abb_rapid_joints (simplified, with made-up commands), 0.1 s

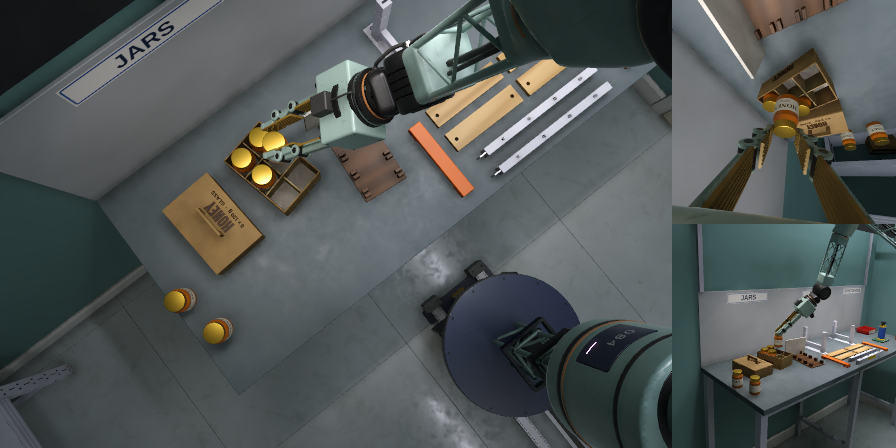R joints -7 50 114 -68 -36 22, 851 284 199, 37 59 -71, -85 53 0, 43. Torso joints 323. Camera 577 350 1104, 8 -6 -99, -61 -80 0
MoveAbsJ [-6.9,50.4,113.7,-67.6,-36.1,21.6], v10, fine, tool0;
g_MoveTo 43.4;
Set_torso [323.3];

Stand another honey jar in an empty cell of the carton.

MoveAbsJ [-7.0,52.2,114.0,-63.9,-36.8,17.6], v150, fine, tool0;
g_MoveTo 34.0;
